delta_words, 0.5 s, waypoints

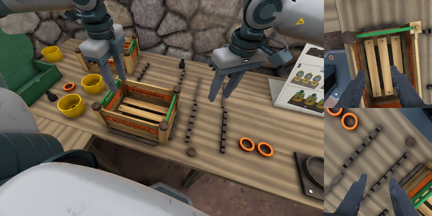R 192 352 312, 0 100 0, -96 0 -29, 46. L -153 337 358, -1 100 1, 31 0 95, 52. Base. Head 24 53. Camera 559, 0 81 59, 100 0 0

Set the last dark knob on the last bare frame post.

R right 135 up 16 near 103 tipnear 1 L right 150 down 33 near 82 tipaway 0 B500500500
